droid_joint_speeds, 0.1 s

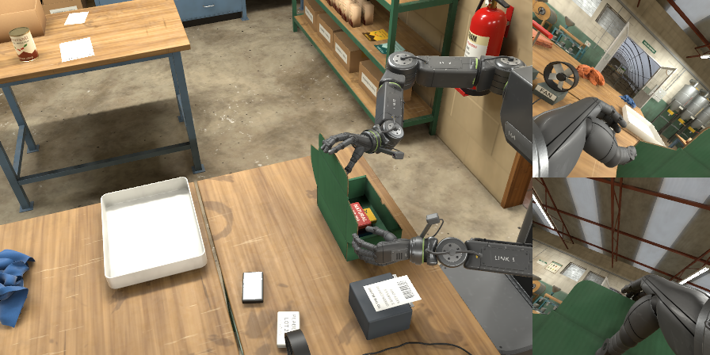R joints 93 30 -100 94 -26 -48 126, 689 -10 1061, 82 42 -39, 42 0 91, 81, tips 13 -11 103, 18 89 104, 3 89 105, -10 90 102, -23 88 86. L joints 76 52 -82 85 33 -3 134, 696 177 987, 37 -92 -14, -93 -38 -1, 30, tips 13 -18 104, 18 -60 105, 3 -60 105, -10 -61 102, -23 -63 92. Torso joints 616. Base. Camera 1092 974 1915, -16 -75 -64, -96 27 -6

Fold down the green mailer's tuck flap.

[0.01, 0.08, -0.08, 0.23, -0.01, -0.16, -0.01, 0.00, 0.000, 0.000, 0.000, 0.000, 0.000, 0.000, 0.000, 0.000, 0.000, 0.000, 0.000, 0.000, 0.000, 0.000, 0.000, 0.01, 0.01, -0.01, 0.01, 0.01, 0.00, 0.00, 0.63, 0.000, 0.000, 0.000, 0.000, 0.000, 0.000, 0.000, 0.000, 0.000, 0.000, 0.000, 0.000, 0.000, 0.000, 0.000, -0.004, 0.000, 0.000, 0.00]
